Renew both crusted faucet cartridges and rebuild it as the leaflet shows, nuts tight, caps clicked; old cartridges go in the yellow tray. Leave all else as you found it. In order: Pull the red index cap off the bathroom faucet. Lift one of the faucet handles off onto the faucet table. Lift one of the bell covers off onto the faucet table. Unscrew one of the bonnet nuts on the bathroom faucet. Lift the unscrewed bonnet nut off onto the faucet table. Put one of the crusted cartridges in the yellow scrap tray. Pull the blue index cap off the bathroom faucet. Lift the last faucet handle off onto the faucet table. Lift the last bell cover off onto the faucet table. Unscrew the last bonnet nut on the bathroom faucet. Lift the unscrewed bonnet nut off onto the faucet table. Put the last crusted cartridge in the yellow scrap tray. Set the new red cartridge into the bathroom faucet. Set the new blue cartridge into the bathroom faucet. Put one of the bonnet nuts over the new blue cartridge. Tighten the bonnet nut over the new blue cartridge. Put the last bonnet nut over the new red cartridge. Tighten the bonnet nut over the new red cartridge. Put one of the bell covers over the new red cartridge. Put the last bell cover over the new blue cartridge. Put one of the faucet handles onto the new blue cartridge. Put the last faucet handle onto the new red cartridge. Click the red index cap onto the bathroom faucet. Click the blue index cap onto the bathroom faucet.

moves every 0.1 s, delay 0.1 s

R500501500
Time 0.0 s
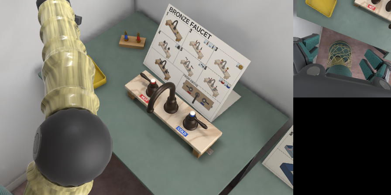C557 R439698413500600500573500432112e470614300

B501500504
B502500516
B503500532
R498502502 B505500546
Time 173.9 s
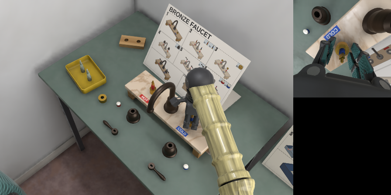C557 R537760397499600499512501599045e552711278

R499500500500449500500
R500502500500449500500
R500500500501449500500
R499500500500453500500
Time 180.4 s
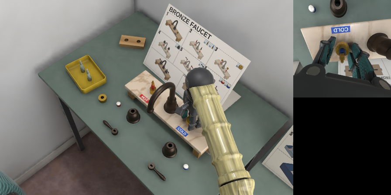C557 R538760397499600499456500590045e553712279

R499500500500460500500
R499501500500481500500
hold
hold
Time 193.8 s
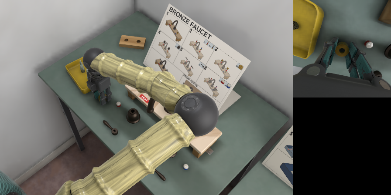C557 R450778438499600499569500428032e530684355

R528465498500490499500e512492473
R534462497500488500500e513493469
R537462498500487500500e513494469
R540463498500486499500e512497471
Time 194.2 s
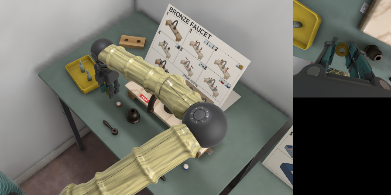C557 R461765437499600500578500438032e535682345

R541465498499485499500
R541465498499485499500
R542466497500485499500e509499474
R545470497500484499500e509503476
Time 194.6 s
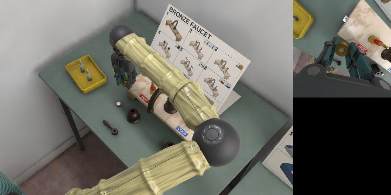C557 R479749436499600499590500456032e539681333

R545478497500484499500e508504479
R540485498500485499500e506504484
R529499499500489499500e505506490
R517517500500494499500e504509496
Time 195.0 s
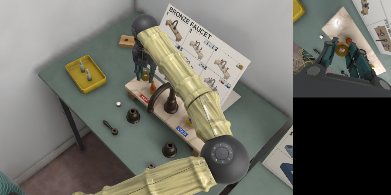C557 R498738435499600500598501479032e543683323

R507528501500497499500e503509499
R502528500e502508501
R500519499e502506500
R499508500
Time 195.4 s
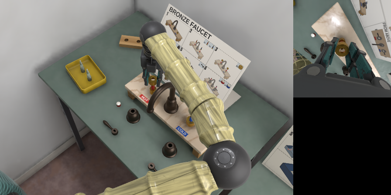C557 R503748435500600499599500485032e545687322

R499502500
hold
hold
hold
R499501500
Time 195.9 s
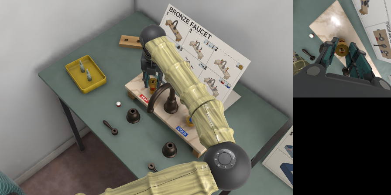C557 R503750434500600500599500484032e545688322

R499503500
R499505500
R500506500
R500505500
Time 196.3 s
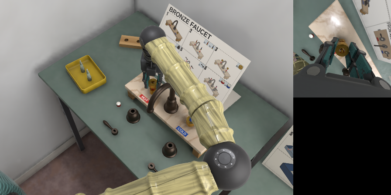C557 R503751434500600500599500484032e545689322

R499505500
R499505500
R499506500
R499506500
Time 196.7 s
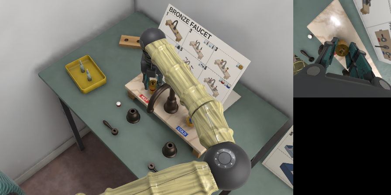C557 R503753434500600500599500484032e545689322

R499506500
R499505500
R500505500
R500505500
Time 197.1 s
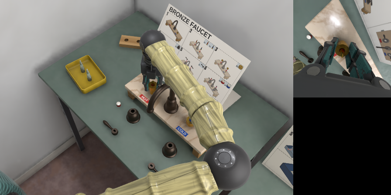C557 R503755434500600500599500484032e545690323

R499506499
R499506499
R499507500
R499505500
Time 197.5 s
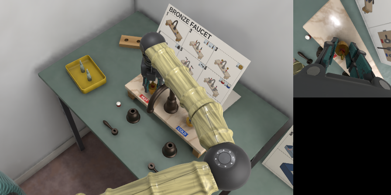C557 R503758434500600500599500484032e546690323

R499504500
hold
hold
R500502500500522500500e500500500
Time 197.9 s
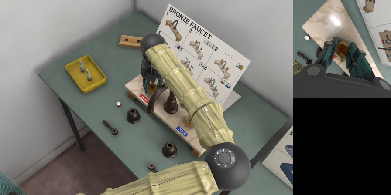C557 R503759434500600500599500484032e546691323

R500502500500543500500
R500502500500551500500e498495501
R499502500500552500500
R499502500500551500500e498494500
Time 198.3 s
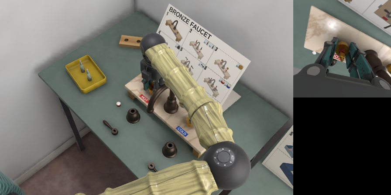C557 R503759434500600499572499431032e545689323

R499502500500551500500
R499502500500551500500e498494500
R499502500500551500500
R499502500501551500500e498494500
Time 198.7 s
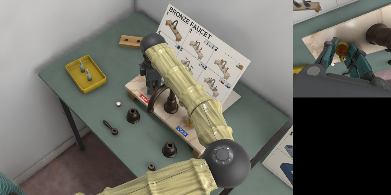C557 R503759434500600499503499400032e544687323

R499502500500551499500
R499502500500548499500e498493500
R499502500501533499500
R499501500501516500500
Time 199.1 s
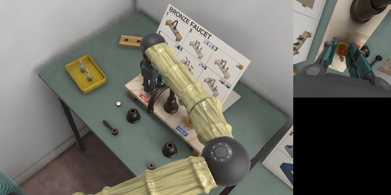C557 R503759434500600499434499425032e543683323

R499501500500507500500
R499501500500506499500
R499501500500506499500
R499501500500506500500
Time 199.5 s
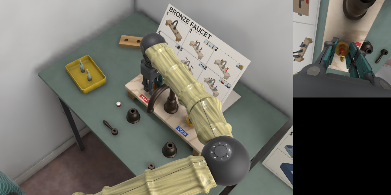C557 R503759434500600499427499432032e543683323

R499501500501506500500
R499501500500506499500
R499501500500506500500
R499501500501506500500
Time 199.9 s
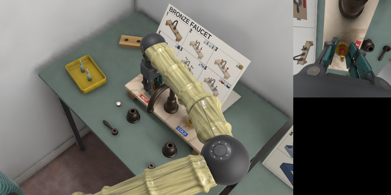C557 R503759434500600499421499439032e543682323

R499502500501506500500
R499502500500506500500
R497502501500506500500e492483503
R494504502500505500500e480457506
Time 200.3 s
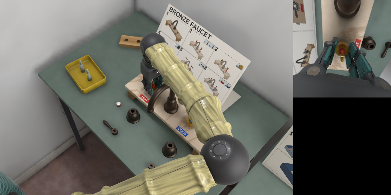C557 R503759434500600499415499447032e542681323

R496503501500506500500e468439508
R498502500500507500500e467443507
R498502500500507499500e471456507
R498502500500507499500e470460509
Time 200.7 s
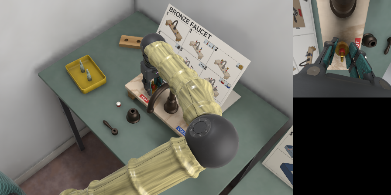C557 R503759434500600499411500455032e532661325

R498502500500510500500e458451515
R498502500499513500500e448446519
R498502500499515499500e445452521
R498502500500515499500e447460521
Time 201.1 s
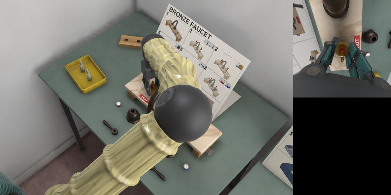C557 R503759434499600499404499471032e516641331

R498502500500514499500e449466521
R498502500499514499500e452472522
R498502500499515499500e454477521
R498502500499517499500e449479524
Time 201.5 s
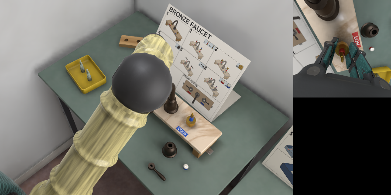C557 R503759434500600500400500495032e491625342

R498502500499521499500e438480530
R498503500499525499500e431484534
R498503500499527499500e429490536
R498502500499524499500e438496532
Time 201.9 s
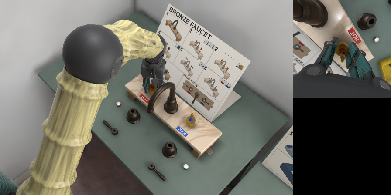C557 R503759434500600500405500531032e465619355

R498502500499513499500e462499519
hold
hold
R498502500500500500513
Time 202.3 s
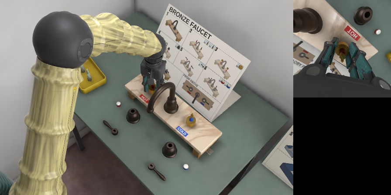C557 R503759434500600500409500542032e457619360

hold
hold
hold
hold
hold
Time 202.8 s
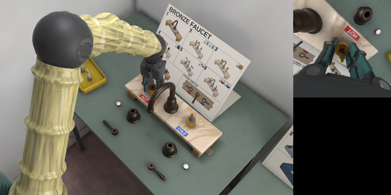C557 R503759434500600500409500542040e457619360

hold
R500501500500483500500
R500501500499460500500
R501501499500447500500e539501478
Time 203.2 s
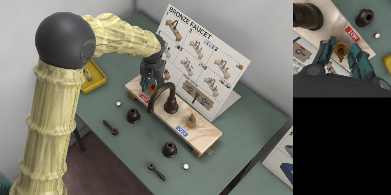C557 R502759434500600499403500524045e458619359

R500501500500444500500e544503475
R499501500500444500500
R499501500500444500500e544509477
R500501500500444501500
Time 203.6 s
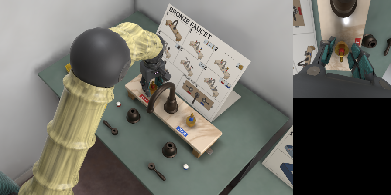C557 R502759434501600499418500443045e475621350

R501500500500444501500e544515478
R500501500500445500500e542518479
R499501500500445500500
R499501500499444500500e539522482
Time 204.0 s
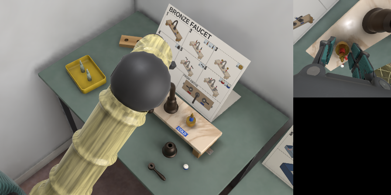C557 R503759434500600499489500401045e495627340

R500501500499444500500
R500501500500444500500e535525484
R499501500500444501500
R500501500500444501500e530526487
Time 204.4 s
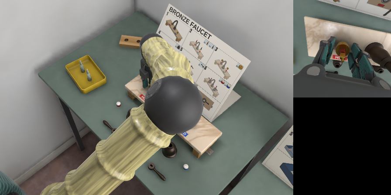C557 R503759434500600499568499426045e511637333

R500501500500445500500e526525489
R500501500500461500500
R499501500500484500500
hold
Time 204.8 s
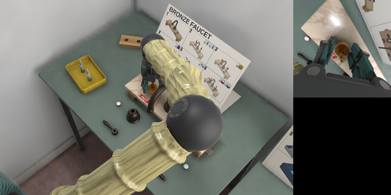C557 R503759434500600499599500485045e522648329

hold
R499501500500500500460
R500501500500500500460
R500501500500500500460
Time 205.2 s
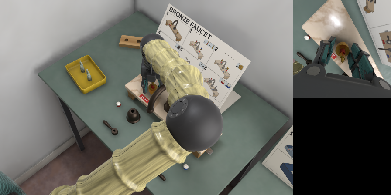C557 R503759434500600499599500485033e522647329

R499500500500500500490
R499500500500501500490
R499500500500517500490e494493501
R499501500500540500500
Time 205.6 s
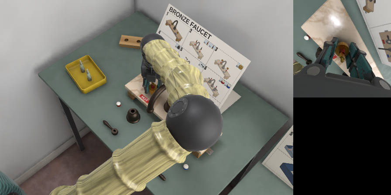C557 R503759434500600499597500475033e521646329

R499501500500553500500e475475508
R498501500500556500500e472475509
R498501500500556500500
R498501500500556500500e466474512
